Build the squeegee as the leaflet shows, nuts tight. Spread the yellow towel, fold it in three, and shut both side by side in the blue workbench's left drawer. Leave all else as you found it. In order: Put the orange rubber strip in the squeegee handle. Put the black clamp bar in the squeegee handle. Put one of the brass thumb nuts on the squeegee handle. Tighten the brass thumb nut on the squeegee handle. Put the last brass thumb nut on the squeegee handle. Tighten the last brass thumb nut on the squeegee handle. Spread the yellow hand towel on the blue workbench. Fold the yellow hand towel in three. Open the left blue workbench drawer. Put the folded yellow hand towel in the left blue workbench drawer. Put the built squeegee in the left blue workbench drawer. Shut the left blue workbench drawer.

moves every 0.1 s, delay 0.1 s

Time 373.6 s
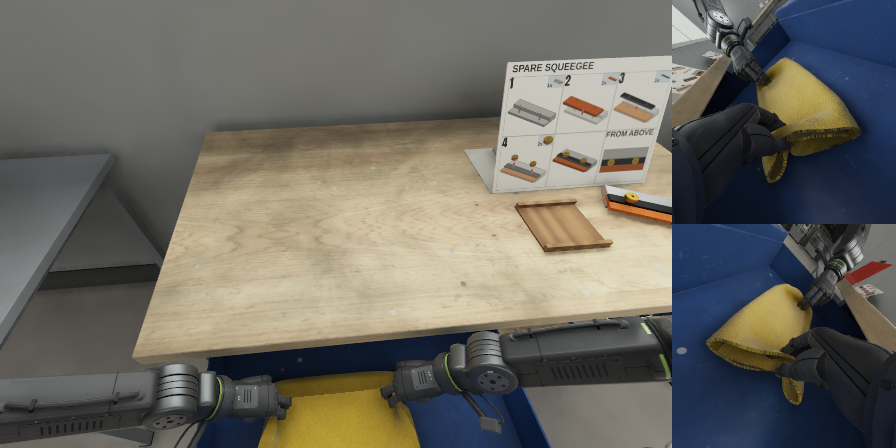C549 R530664277492600500400492495005t513543604i521559606m506561606r492536547l482535543e613575272 L466664271508600502402508485001t513454602i521441605m505439605r491464547l482465543e380582251 E494549

hold
R501501499t504525486i497482494m498485494l500500501 L498501499t504480488i497516495m500513495r500500501
R501502499t501504497i498493498m499493498r500500502l501498502 L499502499t501501498i498506498m500505498r501502502l500500502
R501503499t500477501i499505499m499503499r500498504l500499504 L499503499t501522503i499495500m500496500r501503505l501502506
R501503499t501473501i499509499m500506500r500498507l500499504 L499503498t501531502i500491500m500493500r500502507l500501504
R502502499t501473500i499509500m500507500l500499503 L498502498t501532501i500490500m500493501
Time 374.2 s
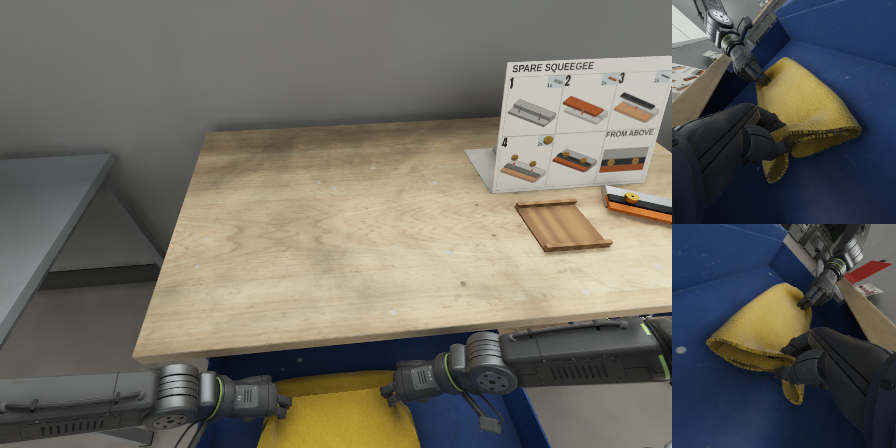C549 R530665278492600500400492495010t512538604i520560606m505562605r492536549l482534545e613576272 L466665271508600502402508484007t513459603i520440605m505438605r492466549l482466545e380582251 E494549

R502501499t500480499i500507500r500499504l500500502 L498502498t500522500i500494500m500494501l500500501
R503501499t499491499i500502500r500500502 L497501499t499510499m500498500l500500501
R505500500l500500501 L495500499t499503500r500500501
R506499500r500500501l501499502 L493499499l500500501
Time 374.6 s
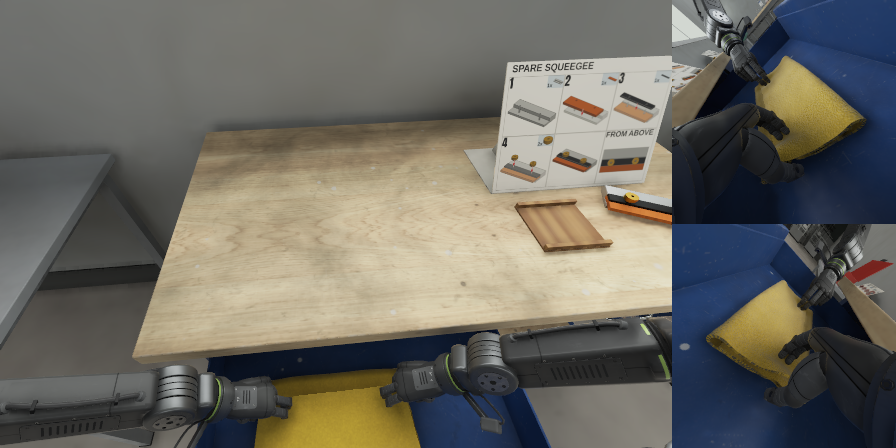C549 R531665278492600500400492495044t513511604i520569605m505568605r492534554l482534548e613575272 L465666271508600502402508484045t513489604i520431605m505431605r491467554l482467548e380582251 E494549

R508497500 L492497498m500501500l500500501
R507494500 L492494498i500501500
R506489500m500499500 L494489498l501500501
R502478499 L498478499
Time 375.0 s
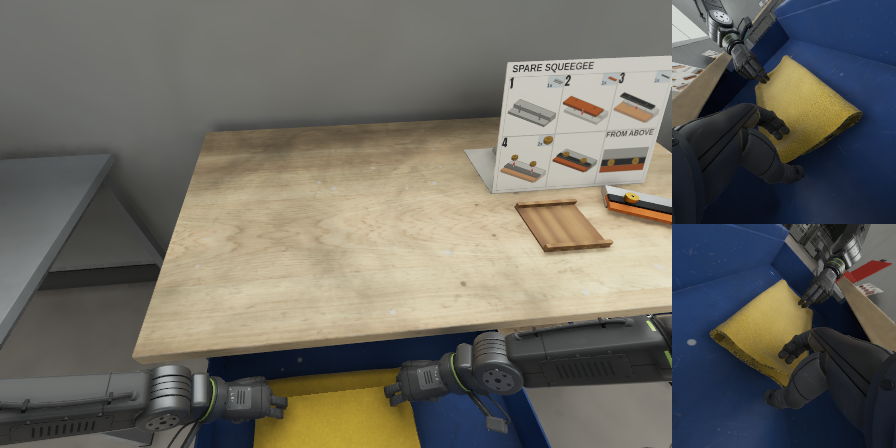C549 R533665278492600500400492495046t512510604i520569605m505569605r492534556l482533550e614573272 L462665271508600502402508484046t513490604i520431605m505431605r492467555l482467549e379580251 E494549

R498467499 L502467500
R494457498 L506457499
R492454498 L508454499e492480498
R493465498 L507465499
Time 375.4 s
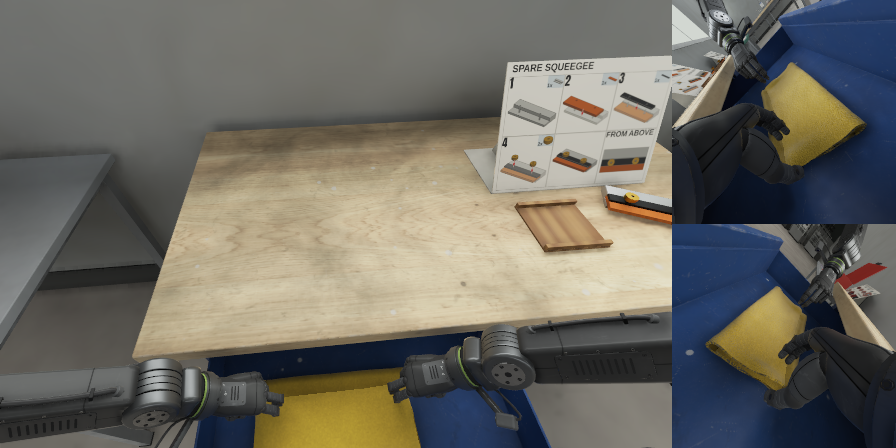C549 R533656278492600500400492495046t512510604i520569605m505569605r492534556l482533550e617568268 L462656271507600502402508484046t513490604i520432605m505432605r492467555l482467549e376575249 E494549

hold
hold
hold
L500499499
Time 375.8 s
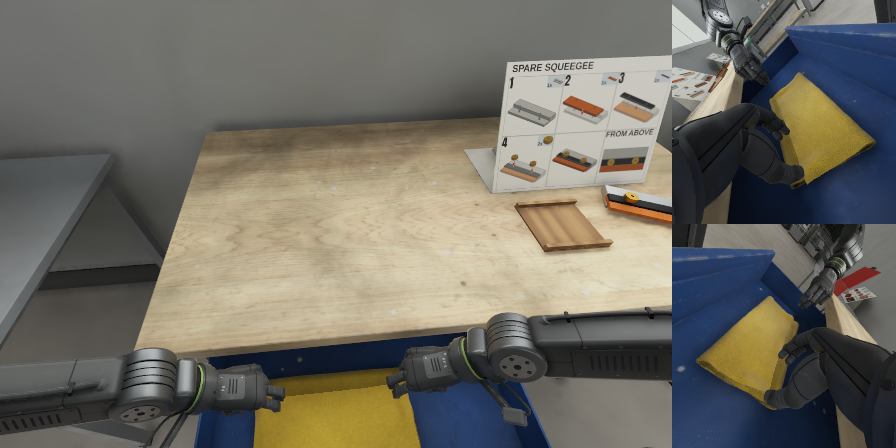C549 R531647278492600500400492495046t512510604i520569605m505569605r492534556l482533550e619565266 L464647271507600502402508484046t513490604i520432605m505432605r492467555l482467549e375571249 E494549

R500499499 L500499499
hold
hold
E492497
E469489
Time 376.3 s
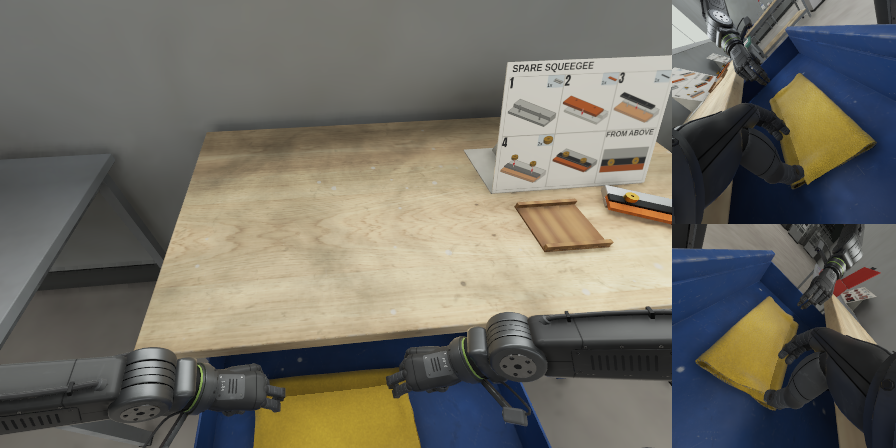C549 R531647278492600500400492495046t512510604i520569605m505569605r492534556l482533550e619565266 L464647271507600501402508484046t513490604i520432605m505432605r492467555l482467549e375571249 E494549

E437477
E404466
E380457
E370454
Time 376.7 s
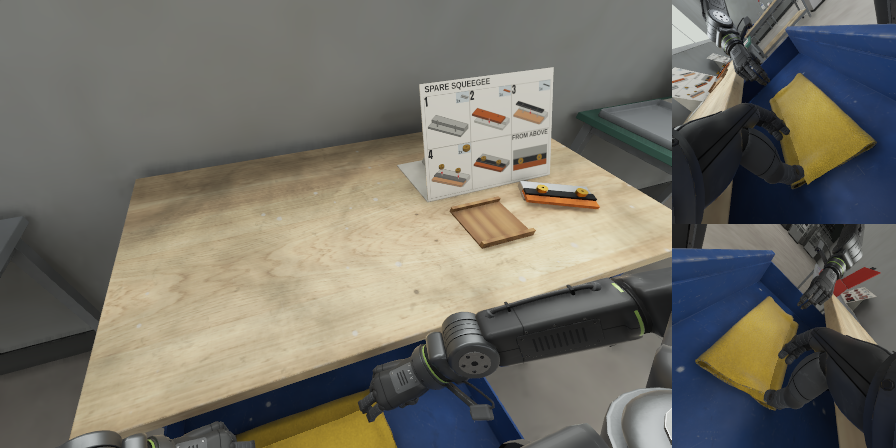C545 R520649283492600498404492474046t512510604i520569605m505569605r492534556l482533550e607567290 L455649262507600503407508464046t513490604i520432605m505432605r492467555l482467549e373573221 E482544

E376456
E398463
E432476
hold
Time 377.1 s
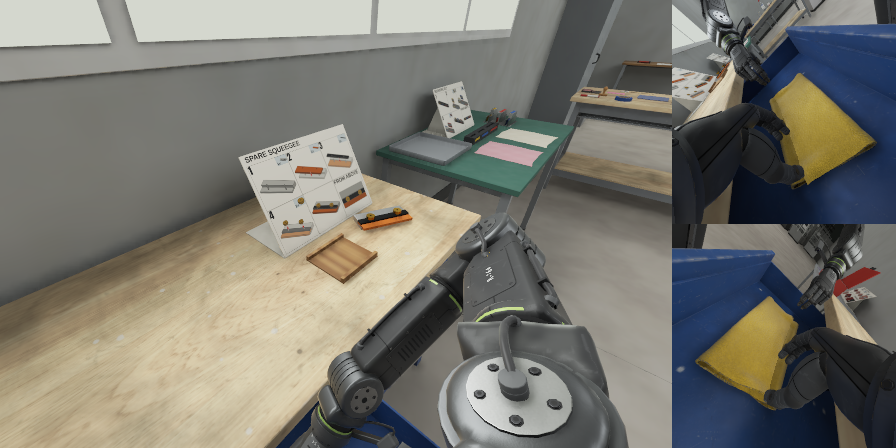C534 R487654284494600495430492429046t512510604i520569605m505569605r492534556l482533550e559572334 L442654233505600506438508422046t513490604i520432605m505432605r492467555l482467549e391578157 E452534

hold
hold
hold
hold
hold
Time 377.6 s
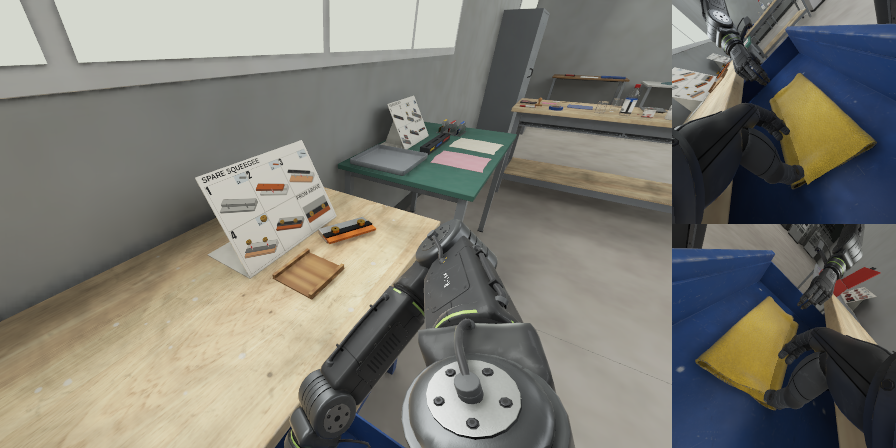C531 R480655282495600494439492421046t512510604i520569605m505569605r492534556l482533550e545573341 L441655226504600507448508415046t513490604i520432605m505432605r492467555l482467549e400579144 E444531

R500488500498501499500 L500488500500501499500
R501477502496503497500 L498477500499501497500
R503466512491508493500 L492469499497502494500
R505460523486514490500 L484466497496502492500
R504455539487522489500 L470461491498498492500
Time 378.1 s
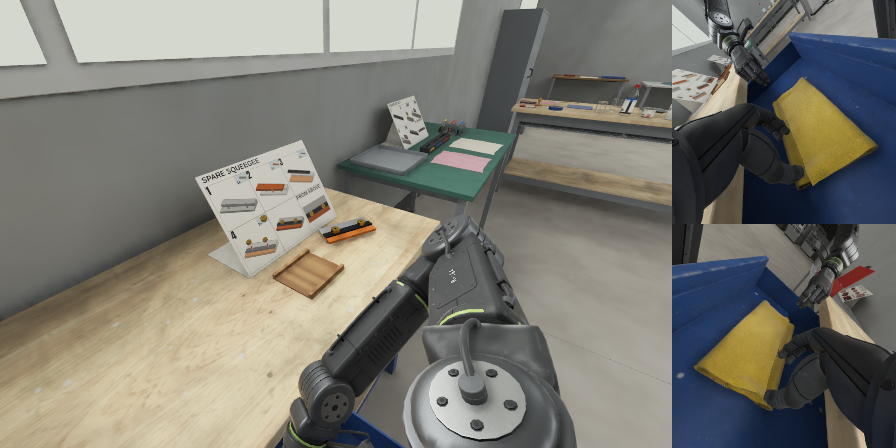C531 R480649283498599490436491423046t512510604i520569605m505569605r492534556l482533550e548570340 L440650226506600505447508415046t513490604i520432605m505432605r492467555l482467549e400575143 E444531

R503452550490528490500 L458457485502493494500
R501454559497533493500 L450456477504487498500
R499457564502536495500 L445459472505482502500
R496463568506538497500 L441463470504479505500
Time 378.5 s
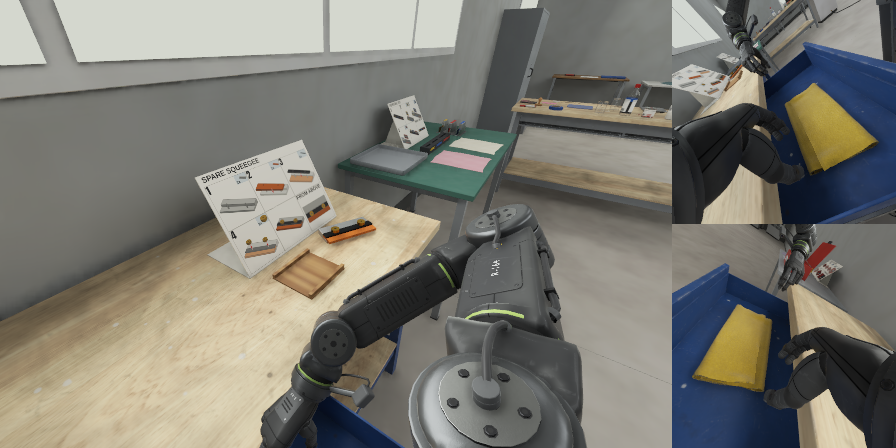C532 R481636294505598479420491441046t512510604i520569605m505569605r492534556l482533550e563563334 L431638223513599505451511413046t512490604i520432605m505432605r492467555l482467549e405566132 E444531

R493468572508540498500 L438467471501477507500
R490473573510542500500 L435470474497477507500
R488476574511543501500 L434472478493478506500
R486480573511544501500 L438476484491481504500
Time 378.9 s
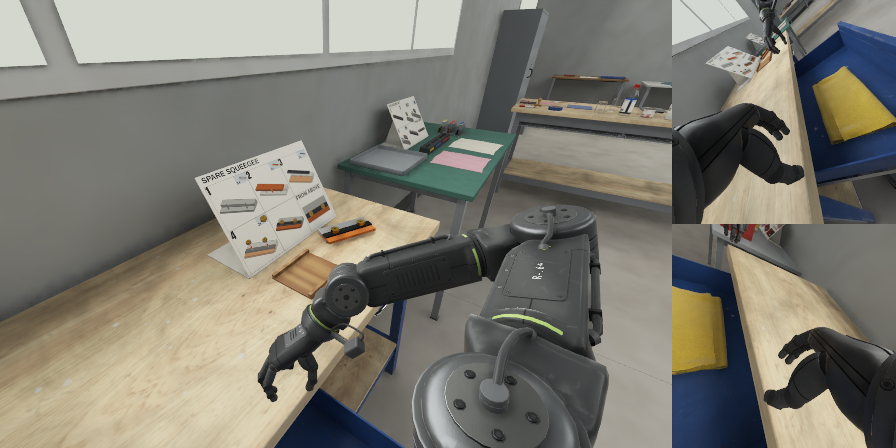C531 R478624320499599485401497485046t512510604i520569605m505569605r492534556l482533550e571559328 L409625213505599511474512404046t512490604i520432605m505432605r492467555l482467549e418561120 E444531

R485482572510544501500 L447480489490485503500
R484485573508544500500 L464487493
R484487573507543499500
R486489566504535497500
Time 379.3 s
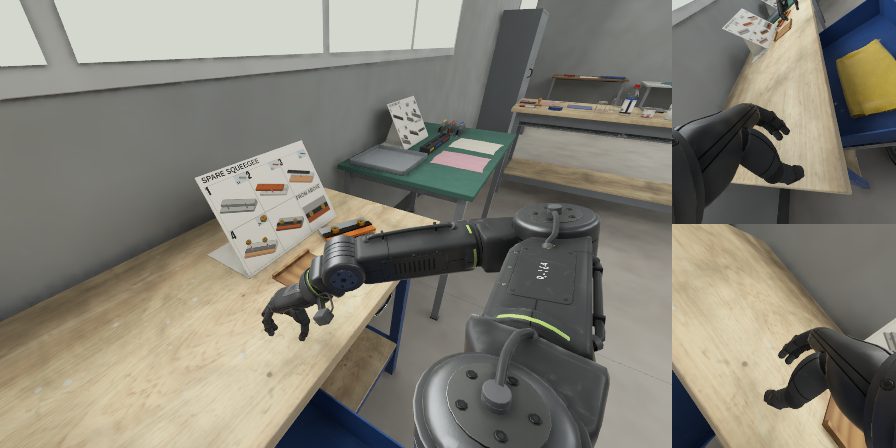C531 R473618344495600496406497533046t512510604i520569605m505569605r492534556l482533550e570559329 L391618209501600502492502400046t512490604i520432605m505432605r492467555l482467549e418560120 E444531

R489491554502526495500
R493494535501516496500
hold
R499498507501503499500
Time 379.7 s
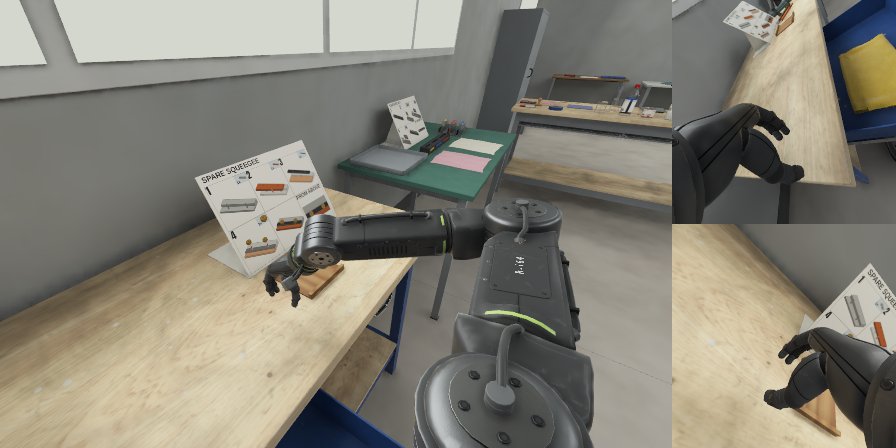C531 R469615362499600499421500561046t512510604i520569605m505569605r492534556l482533550e562560335 L389618208500600500493500400046t512490604i520432605m505432605r492467555l482467549e418560120 E444531

hold
hold
hold
B499497500
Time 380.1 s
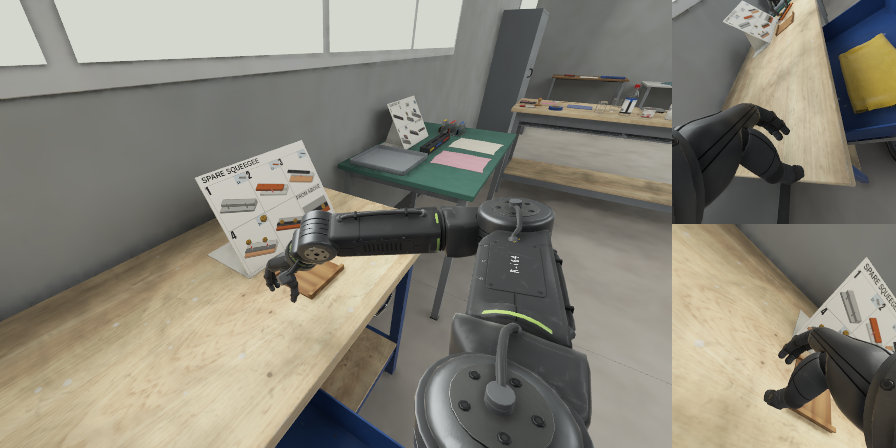C531 R469615364500600500423500564046t512510604i520569605m505569605r492534556l482533550e561560336 L389618208500600500493500400046t512490604i520432605m505432605r492467555l482467549e418560120 E444531

B498490500
B496479500
B493468499
B490458499
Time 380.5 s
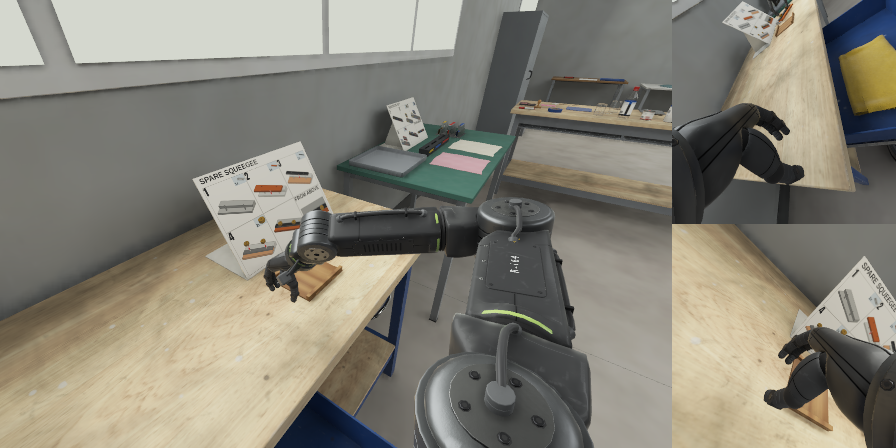C531 R469615365500600501423500563046t512510604i520569605m505569605r492534556l482533550e562560337 L390618209500600501493501400046t512490604i520432605m505432605r492467555l482467549e419560121 E444531

B489450499
B488443499
B486439499
B486437499
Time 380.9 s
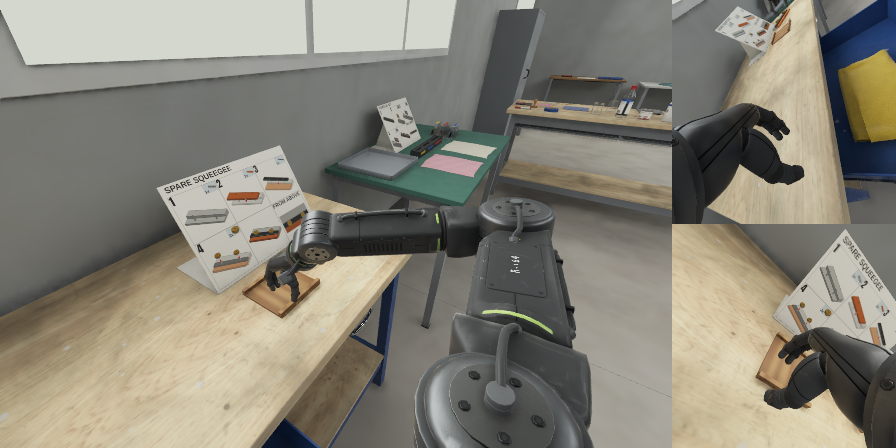C531 R469615365500600500423500564046t512510604i520569605m505569605r492534556l482533550e561560336 L389618208500600500493500400046t512490604i520432605m505432605r492467555l482467549e418560120 E444531

B486437499
B486439499
B487442499
B489448499
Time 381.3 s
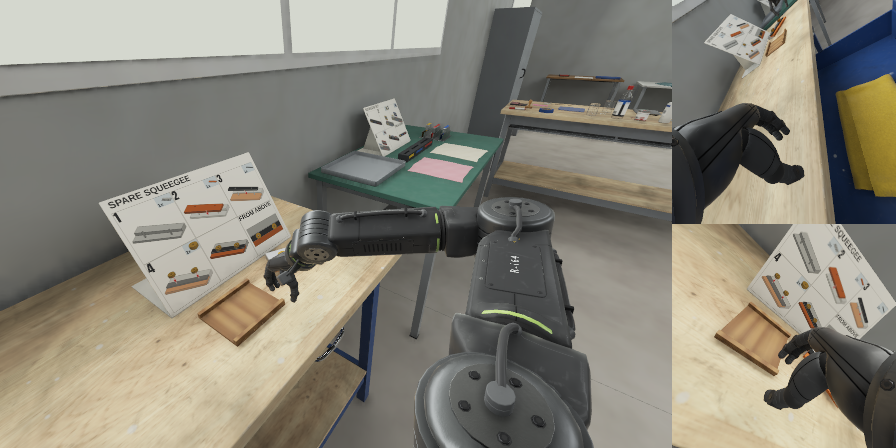C532 R469615364500600500423500563046t512510604i520569605m505569605r492534556l482533550e560560335 L389617208500600500493500400046t512490604i520432605m505432605r492467555l482467549e417560119 E444531

B490456499
B492466499
B495476499
B497487500
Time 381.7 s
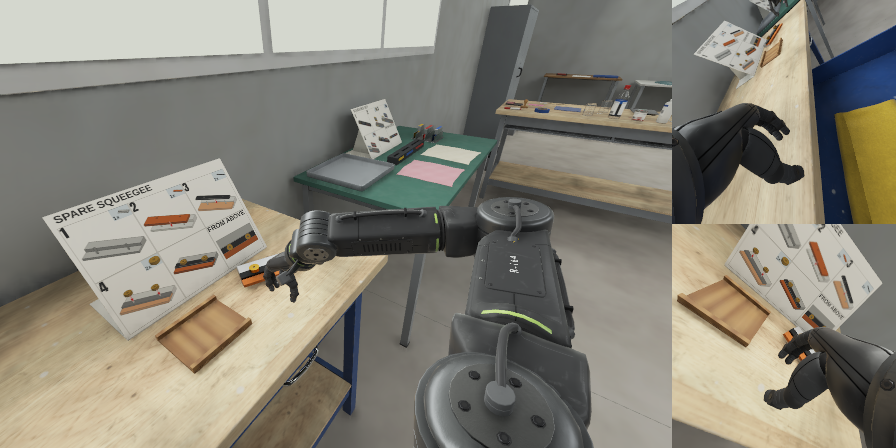C532 R468615364500600500423500563046t512510604i520569605m505569605r492534556l482533550e561560336 L389617208500600500493500400046t512490604i520432605m505432605r492467555l482467549e418560120 E444531

hold
L499500498500500500500
hold
hold
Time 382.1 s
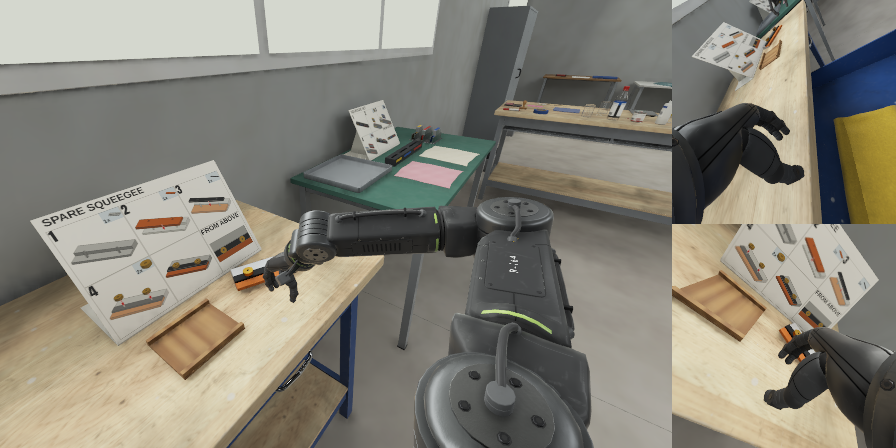C531 R469615364500600500423500563046t512510604i520569605m505569605r492534556l482533550e560560336 L389618208500600500493500400046t512490604i520432605m505432605r492467555l482467549e418560120 E444531

hold
hold
hold
hold
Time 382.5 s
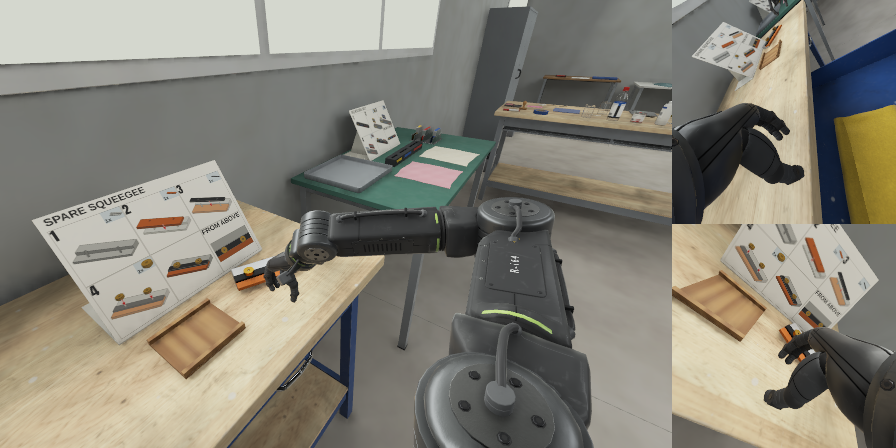C531 R469615364500600500423500563046t512510604i520569605m505569605r492534556l482533550e561560335 L389617208500600500493500400046t512490604i520432605m505432605r492467555l482467549e417560120 E444531

hold
Rt500496501i500506500m500502500r500500501
Rt500482499i500521496m500514498r499501513l500499504
Rt499469493i499534489m499529493r497519535l499505524
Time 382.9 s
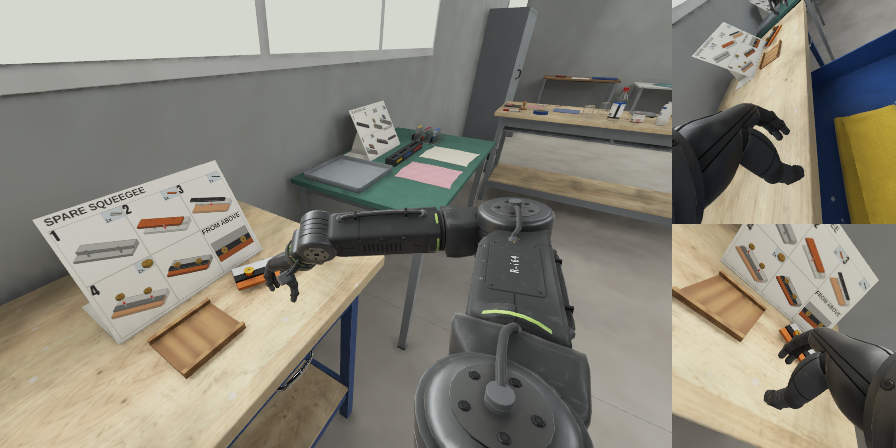C531 R469615364500600500423500563046t512510604i520569605m505569605r492534556l482533550e561560336 L389618208500600500493500400046t512490604i520432605m505432605r492467555l482467549e418560120 E444531

Rt499467487i498533486m498536487r496555538l495534538
Rt498475486i498520489m498526489r497575518l490566522
Rt501487490i499511493r500560499l490566499
Rm499507495l495543482
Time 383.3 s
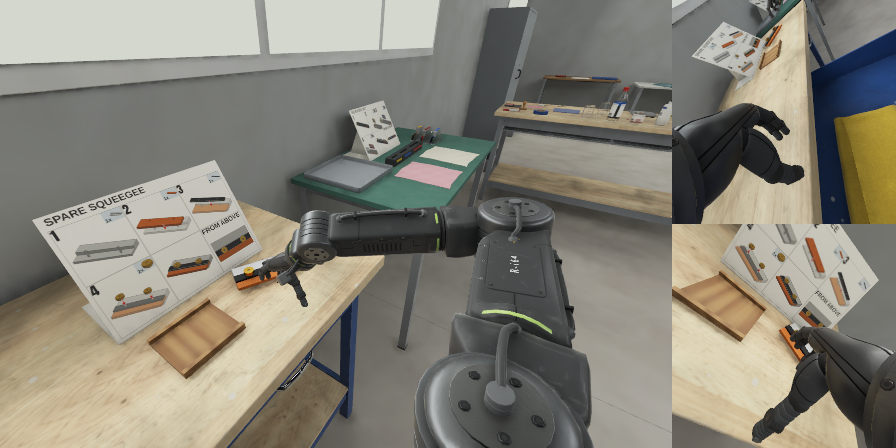C531 R469615364500600500423500563080t511475595i518605593m504604595r488580598l478561589e561560336 L389618208500600500493500400046t512490604i520432605m505432605r492467555l482467549e418560120 E444531

Rt502498497m500504497r501510495l501516486
R500500501t501502502i500497502m500498502r501497503l504498502
R497501511500503500500t500508507i500491507m500490508r500490508l503493507
R492503524500507500500t500511509i500488509m500489509r500488508l502492508
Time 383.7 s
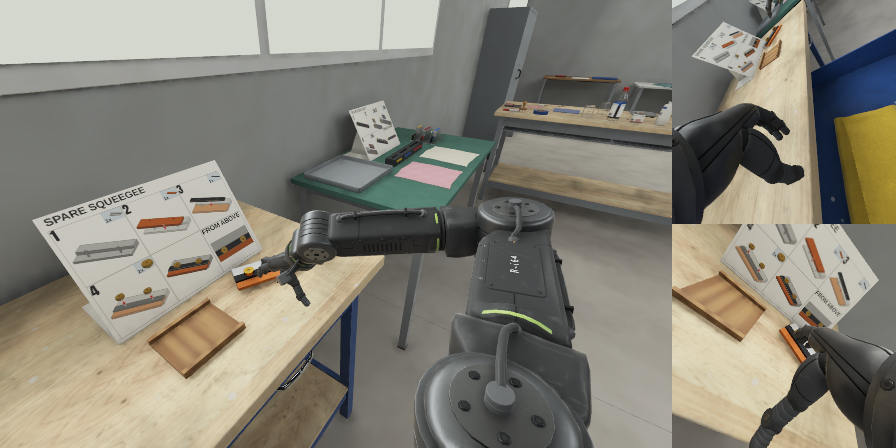C531 R469615364500600500423500563080t513469589i518610590m503610591r489610589l474603572e561560336 L389618208500600500493500400046t512490604i520432605m505432605r492467555l482467549e418560120 E444531

R487505539500512500500t500508507i500498501m500501500r500496503l501499501
R483507549500515500500t500508504i499496501m500500499r500498501l500499501
R481508555500516500500t500497497i500497502m500497502r500498501l500499501
R481508557501517500500t500498499i500497503m500495504l500498502
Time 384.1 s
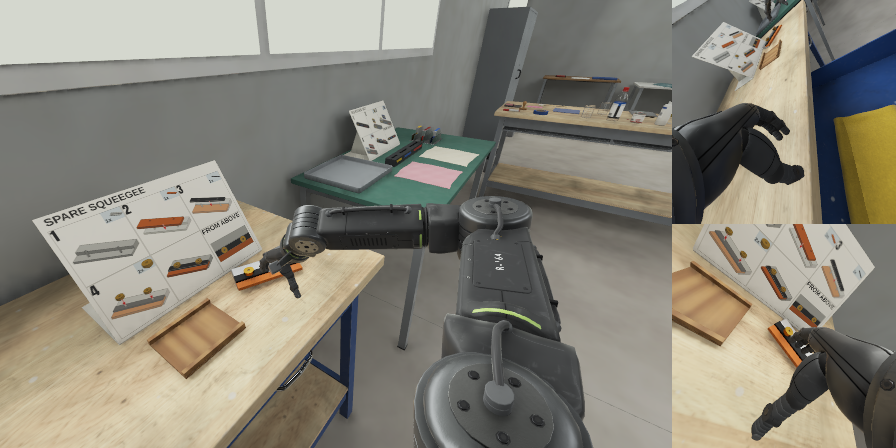C531 R465617375500600499430501571080t513480599i518602596m503604596r489601596l476597578e554561339 L389618208500600500493500400046t512490604i520432605m505432605r492467555l482467549e417560120 E444531

R481508558501518500500t500499500i500498502m500496503
R480508556501518501500t500502501i500498501m500498501
R479509550501515501500t500504502i500497501m500498501
R479510541502511501500t500510503i500493503m500495501
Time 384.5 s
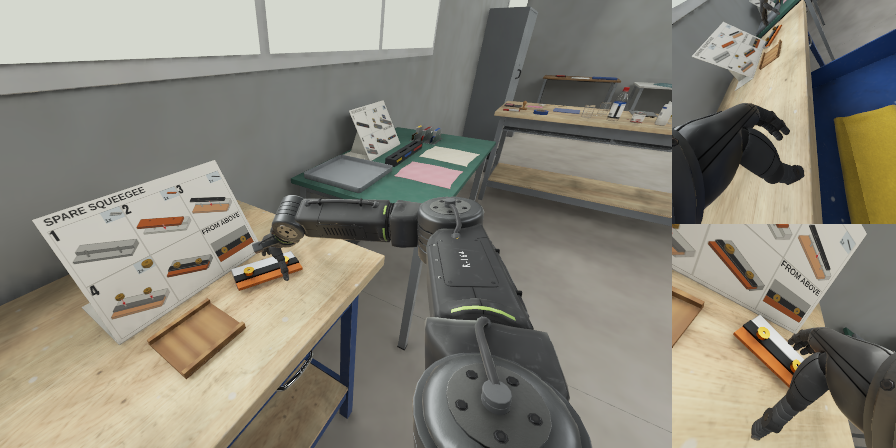C531 R458620394500600498445501583080t513480598i518598599m503599600r489598597l476596580e539564343 L389617208500600500493500400046t512490604i520432605m505432605r492467555l482467549e418560120 E444531

R479511531502506500500t500499499i500500501m500499500e456506504
R480512522t500501500i500502499
R485508513t500496499i500503499m500502500
Ri500501499
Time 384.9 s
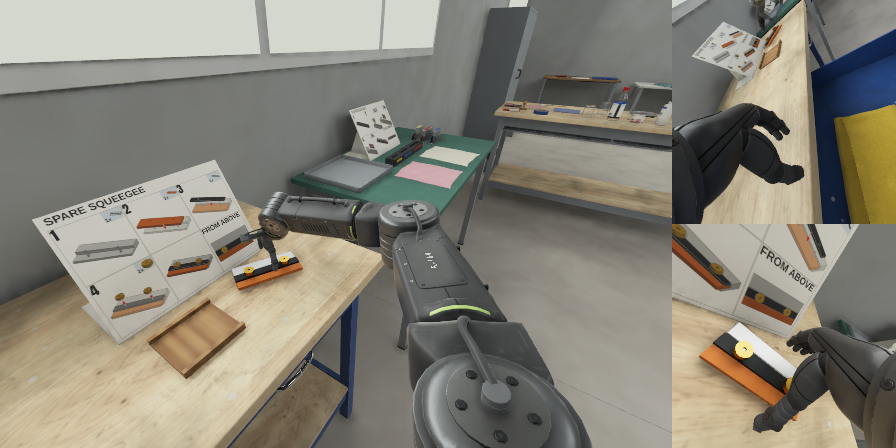C531 R451623405500600499453501588080t513483599i518596600m503596601r489598597l476595580e525566345 L389617208500600500493500400046t512490604i520432605m505432605r492467555l482467549e418560120 E444531

Rm500501500
hold
hold
hold
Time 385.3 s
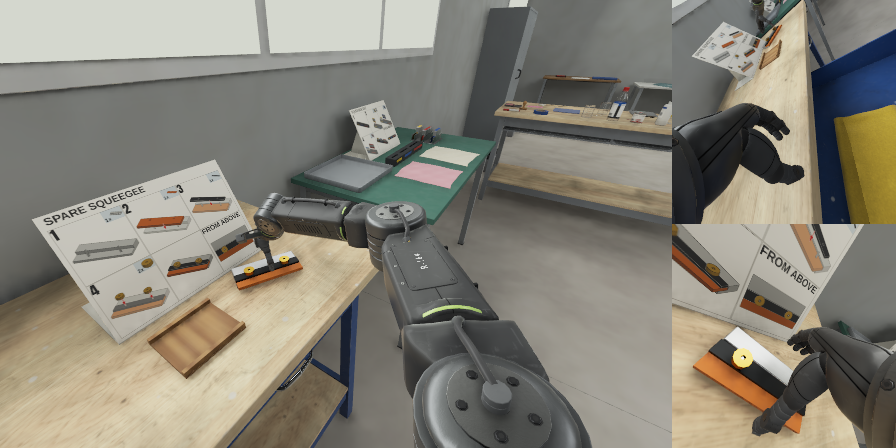C531 R449624407500600500453500588080t513481599i518597599m503598601r489598597l476595580e522566345 L389617208500600500493500400046t512490604i520432605m505432605r492467555l482467549e418560120 E444531

R499511502500499500500t500503501m500499500r500499501l500499501
R497521503500498500500t500507503i500498501m500498501
R497527503t500502501i500501500m500499500
R499527501t500504502i500498501
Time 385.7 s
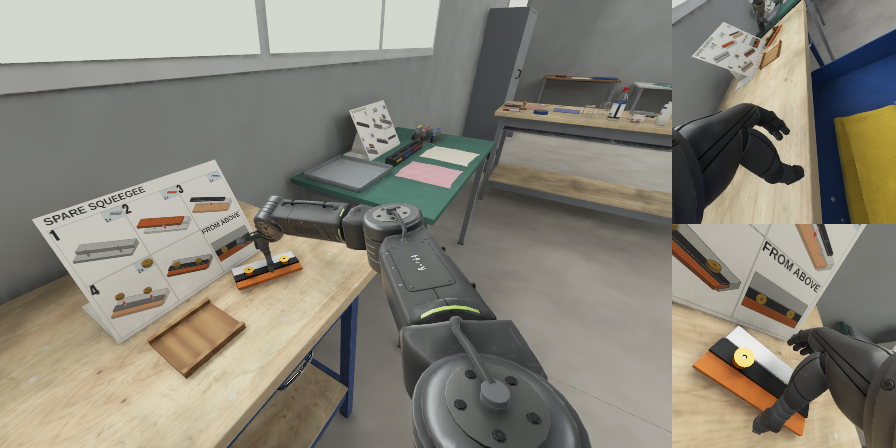C531 R448627408500600500452500588080t513484600i518597600m503597601r489597598l476595581e520568344 L389617208500600500493500400046t512490604i520432605m505432605r492467555l482467549e418560120 E444531

R500525500t500508502i500496501m500498500
R501522499t500497499i500499501m500500501
R501516499i500501500
hold
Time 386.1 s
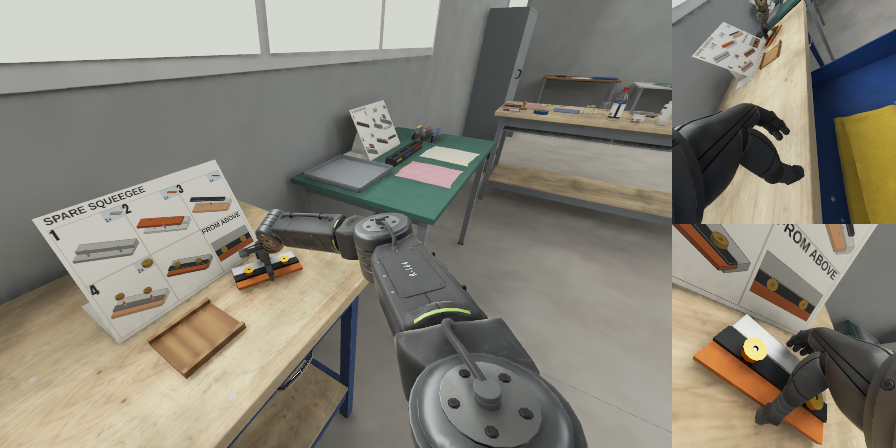C531 R448636408500600500452500587080t513490602i518594601m503595601r489597598l476594581e518572344 L389617208500600500493500400046t512490604i520432605m505432605r492467555l482467549e418560120 E444531

hold
Rt500499499
hold
hold
Rt500505503i500494503m500494503r500495503l500491506
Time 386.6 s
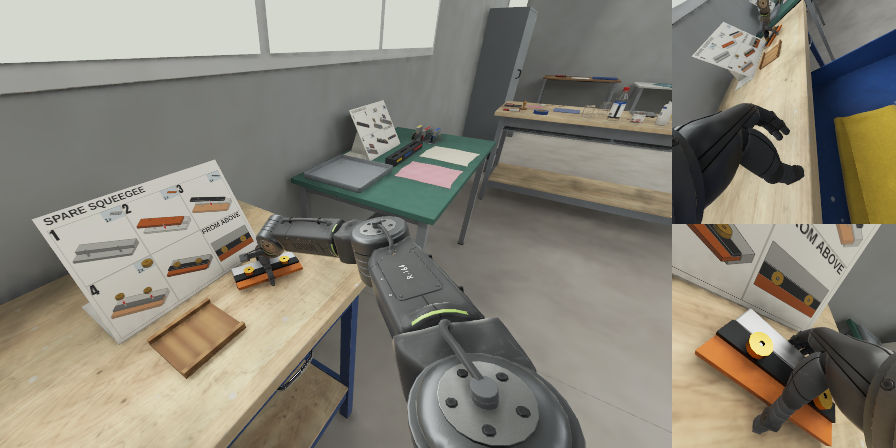C531 R448638408500600500451500587080t513483600i518596600m503596602r489597598l476594581e517573343 L389617208500600500493500400046t512490604i520432605m505432605r492467555l482467549e418560120 E444531

hold
Ri500495503m500494503r500495503
Rt500507503i500501500m500494502r500495502
Rt500506502m500493501r500495501l500502499
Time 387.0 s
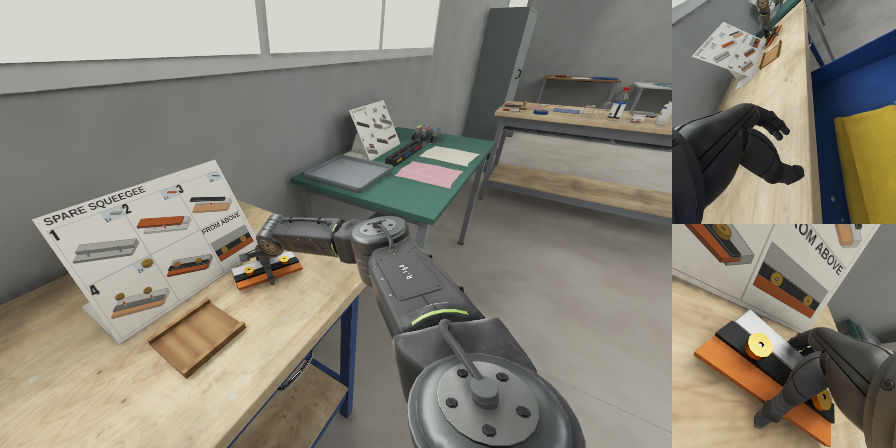C531 R448638408500600500452500587080t513487602i518594602m503593604r490592601l476586587e517573343 L389617208500600500493500400046t512490604i520432605m505432605r492467555l482467549e418560120 E444531

Rt500505502i500499500r500495500
Rt500499500r500495500
Rm500496501r500500501
Rm500493501r500501501
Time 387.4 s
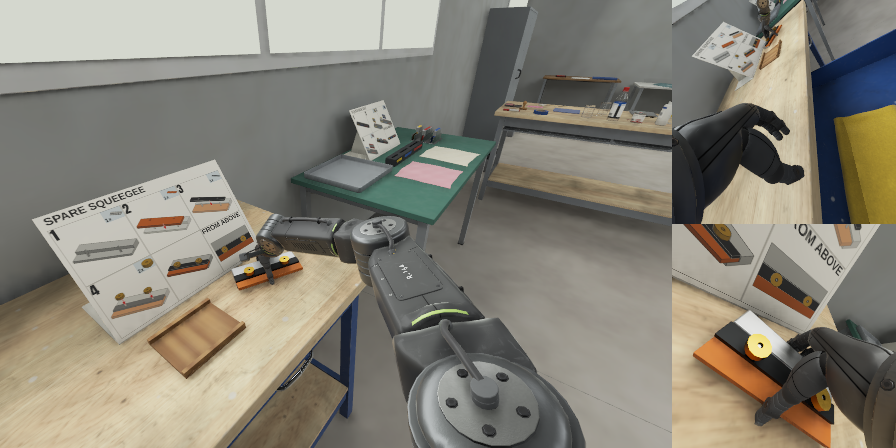C531 R448638408500600500451500587080t513488603i518594602m503589605r490587602l476589585e517573343 L389617208500600500493500400046t512490604i520432605m505432605r492467555l482467549e418560120 E444531

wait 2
Rt500505502i500493503m500499501l500499500
Rt500516504i500488504m500496501r500499500l500499501
Rt500529504i499483505m500492501r500497501
Rt501537503i499480505m500488501r500496501l500501499
Ri499480505l501500500
Rt501533502m500487501
Ri500479505r500496501l500501500
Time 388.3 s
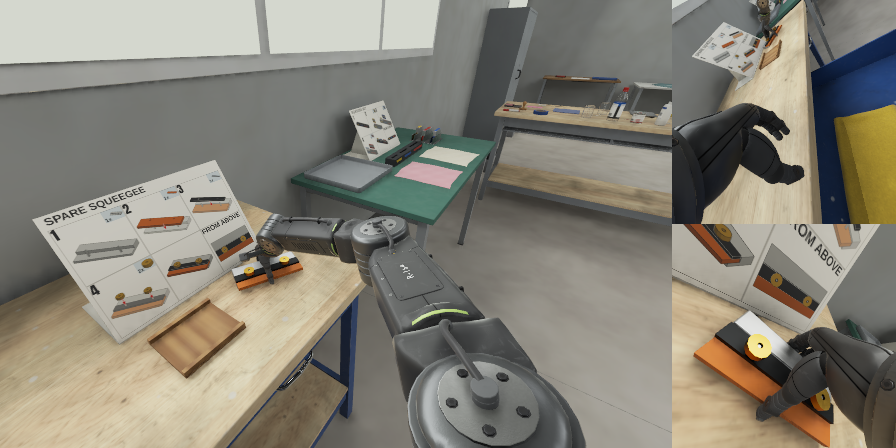C531 R448638408500600500451500587080t513493604i517591603m503587605r489588603l476588586e517573344 L389617208500600500493500400046t512490604i520432605m505432605r492467555l482467549e418560120 E444531

Rl500499501
Rm500488500l500498501
Rt501534502i500481504
hold
Rl499502499
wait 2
Rl500499500
hold
Ri499483504
Rl500502499
hold
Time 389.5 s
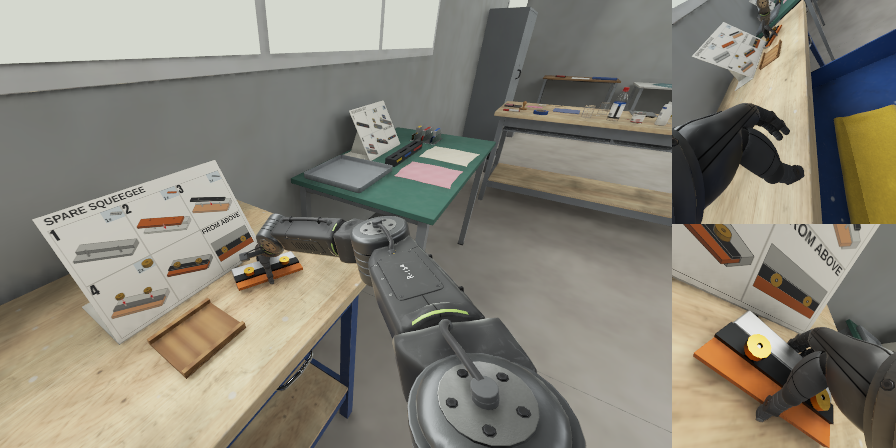C531 R448638408500600500451500587080t513492604i517590604m503587605r489588603l476589585e517573344 L389617208500600500493500400046t512490604i520432605m505432605r492467555l482467549e418560120 E444531

hold
R501502500500500500500t500533502
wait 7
Rm500487501r500496501
hold
hold
hold
Ri500483505
hold
hold
Rt500532502
hold
hold
Rt500533502
hold
hold
R501496499
R501489499
R501483500
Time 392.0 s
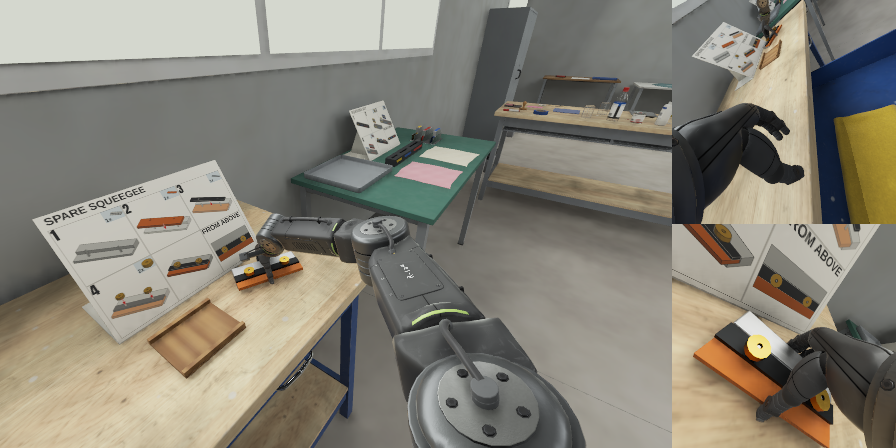C531 R448637408500600500451500587080t512492604i517591604m503587606r489587603l476589585e517573344 L389617208500600500493500400046t512490604i520432605m505432605r492467555l482467549e418560120 E444531

R501478499i500484504m501487500r501496501
R501475498r501495501
R501475498m501486500
R501484499t501529498i500484501m500490499r500499500
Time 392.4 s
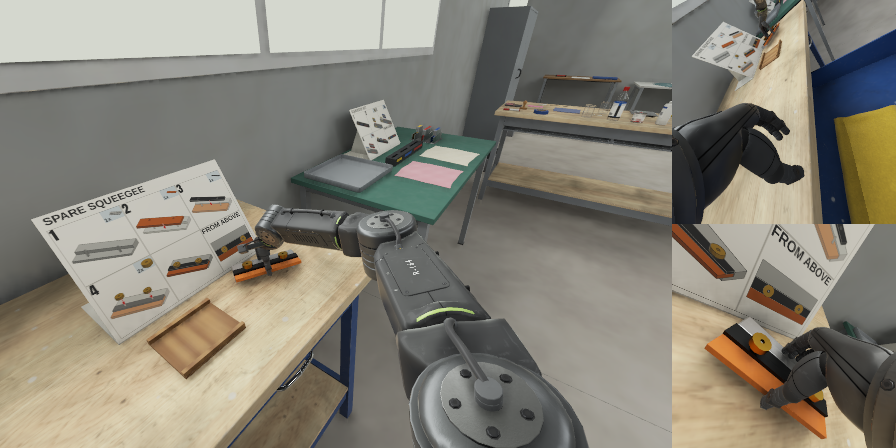C531 R448631408500600500451500587052t512513607i517577607m504577606r490584604l476589585e519570344 L389617208500600500493500400046t512490604i520432605m505432605r492467555l482467549e418560120 E444531

Rt503527489i500470493m500477496
Rt503524487
R501499499t499501500i500517498m500499500r500500498l500497502
Rt498487506i500524502m500504502
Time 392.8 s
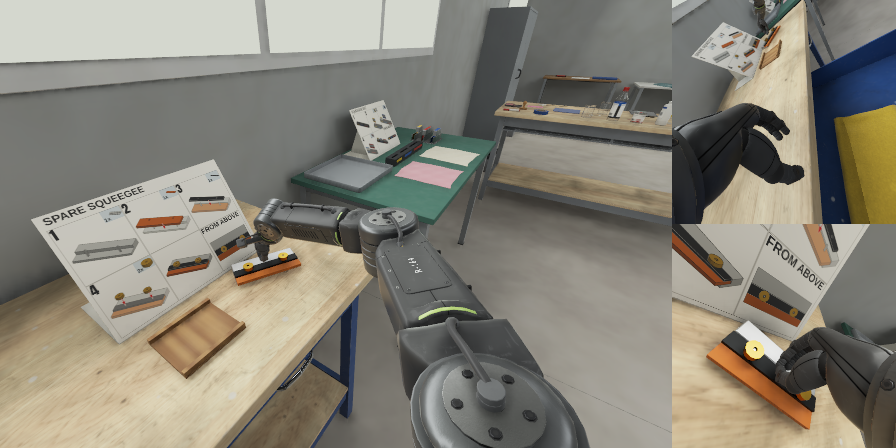C531 R448628408500600500451500587001t515541599i517551603m504558603r490584604l476589585e520569344 L389617208500600500493500400046t512490604i520432605m505432605r492467555l482467549e418560120 E444531

Ri500515502m500501503r500499499
Rt499496503i500498500m500496501r500496500l500498501
Ri500496500m500495500r500495500
Rt500504500i500497500m500494500
